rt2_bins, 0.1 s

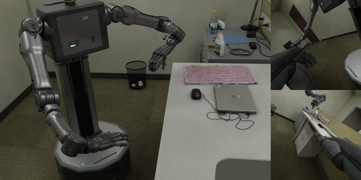R 707 -188 751, -4 29 -96, -13 95 30, 32, tips 66 123 89, 31 166 121, 5 179 124, -20 166 123, -44 137 112. L 376 374 911, 1 -25 -97, -8 97 -25, 90, tips 18 -1 148, 25 -109 149, 4 -110 149, -15 -110 144, -33 -111 128. Camera 1621 -595 1639, -74 47 -49, 57 82 -6

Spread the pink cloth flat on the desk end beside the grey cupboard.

1 128 128 128 128 128 128 185 128 128 128 128 128 128 128 128 128 128 128 128 128 128 128 128 128 128 128 128 128 53 128 128 128 128 128 128 128 128 128 128 128 128 128 128 128
